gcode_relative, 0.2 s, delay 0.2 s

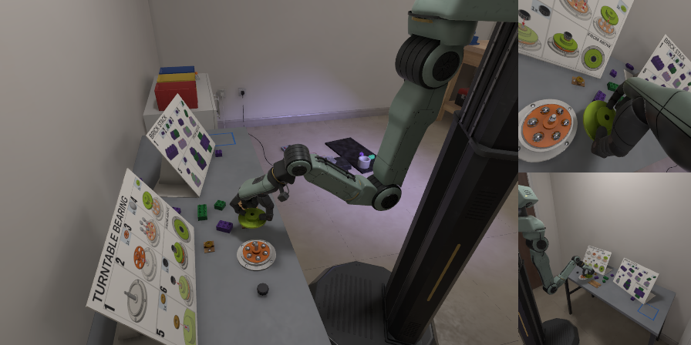R 483 180 67, 1 0 -100, 100 -4 1, 26, tips 22 25 129, 22 87 130, 8 54 76, -14 52 67. Base. Camera 268 847 716, 23 -79 -56, -96 -28 0

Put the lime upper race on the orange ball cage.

G91 G1 X-12.9 Y30.6 Z2.5 A0.0 B0.0 C0.0 S10.7
